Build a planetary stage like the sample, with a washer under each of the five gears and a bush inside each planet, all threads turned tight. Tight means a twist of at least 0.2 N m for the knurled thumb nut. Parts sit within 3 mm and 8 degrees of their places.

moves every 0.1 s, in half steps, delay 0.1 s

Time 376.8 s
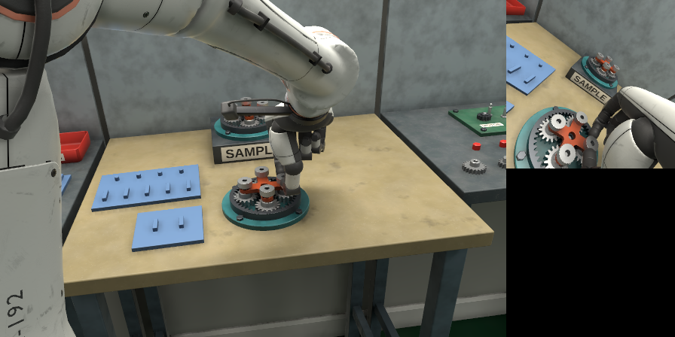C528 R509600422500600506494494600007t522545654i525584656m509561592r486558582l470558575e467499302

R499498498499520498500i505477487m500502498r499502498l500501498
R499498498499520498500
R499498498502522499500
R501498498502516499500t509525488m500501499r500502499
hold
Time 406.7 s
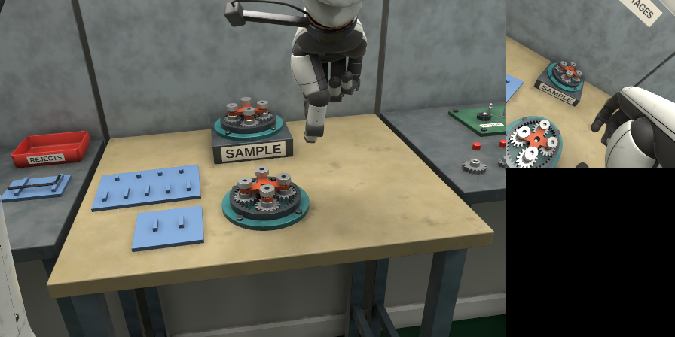C528 R519569414501600506510494599038t521526665i521607667m509562605r486557594l469556585e462497292

hold
hold
hold
hold
hold
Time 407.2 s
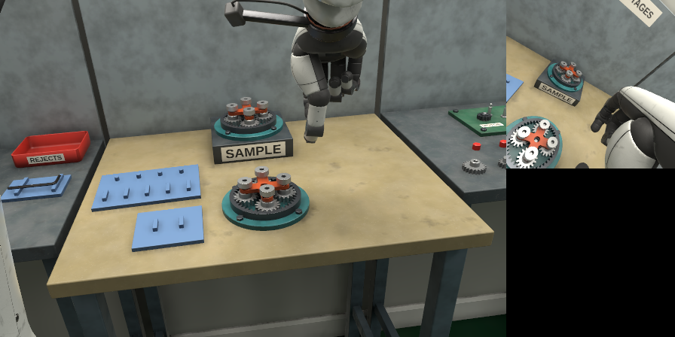C528 R519569414501600506510494599038t521526665i521607667m509562605r486557594l469556585e462497292

done
